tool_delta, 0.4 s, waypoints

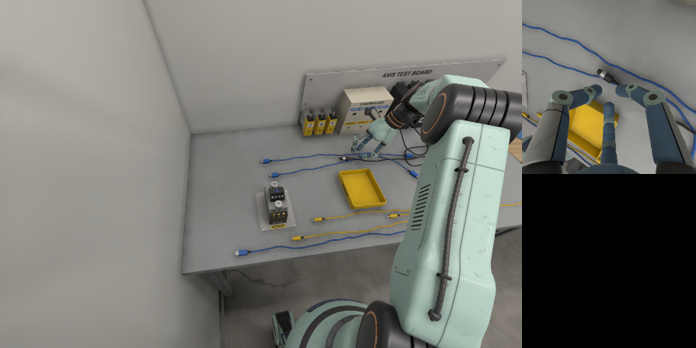R 376 625 569, -39 92 2, 92 39 -6, 24, tips 0 -20 147, 17 10 146, -17 10 146. Base. Head -8 54. Camera 1542, 0 81 59, 100 0 0

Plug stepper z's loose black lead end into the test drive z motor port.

R505498549499498497501t500500500i500500500m500500500 B500500500
